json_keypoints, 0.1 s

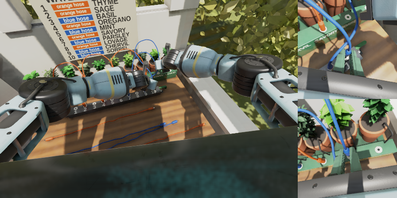R 718 -151 117, 68 14 -72, 19 -98 -2, 12. L 613 -90 87, 57 -39 -72, -56 -83 0, 12. Base. Camera 107 -10 619, 59 -7 -80, -12 -99 0
{"right": {"points": [636.8, -168.2, 203.7, 715.1, -135.2, 117.4, 721.1, -166.9, 116.8]}, "left": {"points": [544.7, -43.3, 173.6, 604.1, -103.2, 86.8, 622.2, -76.5, 86.7]}, "base": [0.0, 0.0, 0.000]}

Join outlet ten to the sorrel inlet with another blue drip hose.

{"right": {"points": [635.2, -166.9, 190.4, 715.8, -139.6, 105.2, 719.7, -159.7, 105.0]}, "left": {"points": [542.6, -43.8, 161.1, 606.3, -99.0, 75.1, 617.8, -82.1, 75.2]}}
